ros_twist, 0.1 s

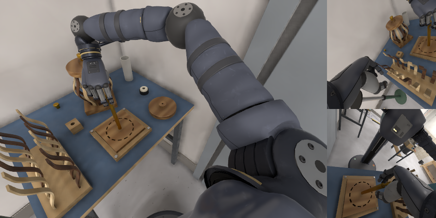R 532 -126 219, 0 1 -100, -93 37 0, 25, tips 15 27 124, 24 66 125, 6 67 125, -10 41 65, -22 40 59. L 490 211 310, 0 0 -100, -95 32 0, 11, tips 15 -29 124, 15 -65 125, 6 -44 74, -10 -40 66, -22 -39 60. Base. Camera 113 -49 570, 53 -42 -73, -62 -79 0

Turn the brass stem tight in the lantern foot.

right_twist: {linear: {x: 0.000, y: -0.006, z: -0.006}, angular: {x: -0.04, y: -0.05, z: 1.97}}
right_gripper: {position: 0.025}
right_thumb: {thumb_x: 0.000, thumb_y: 0.000, thumb_z: 0.000}
right_index: {index_x: 0.000, index_y: 0.000, index_z: 0.000}
right_middle: {middle_x: 0.000, middle_y: 0.000, middle_z: 0.000}
right_ring: {ring_x: 0.000, ring_y: -0.006, ring_z: 0.011}
right_little: {little_x: 0.000, little_y: 0.000, little_z: 0.000}
left_twist: {linear: {x: 0.000, y: 0.000, z: 0.000}, angular: {x: 0.00, y: 0.00, z: 0.00}}
left_gripper: {position: 0.011}
left_thumb: {thumb_x: 0.000, thumb_y: 0.000, thumb_z: 0.000}
left_index: {index_x: 0.000, index_y: 0.000, index_z: 0.000}
left_middle: {middle_x: 0.000, middle_y: 0.000, middle_z: 0.000}
left_ring: {ring_x: 0.000, ring_y: 0.000, ring_z: 0.000}
left_little: {little_x: 0.000, little_y: 0.000, little_z: 0.000}
cmd_vel: {linear: {x: 0.000, y: 0.000}, angular: {z: 0.00}}
